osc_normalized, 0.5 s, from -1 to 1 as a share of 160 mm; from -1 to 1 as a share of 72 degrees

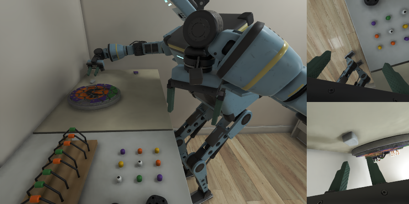R 590 -496 60, 40 80 -44, -89 45 1, 37. L 392 363 201, 0 0 -100, 61 -79 0, 110. Base. Camera 636 670 439, -35 -81 -48, -92 39 1

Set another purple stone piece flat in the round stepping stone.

[0.013, -0.006, -0.213, 0.003, 0.006, 0.018, 0.32, 0.000, 0.000, 0.000, 0.000, 0.000, 0.000, -1.00, 0.000, 0.000, 0.000]
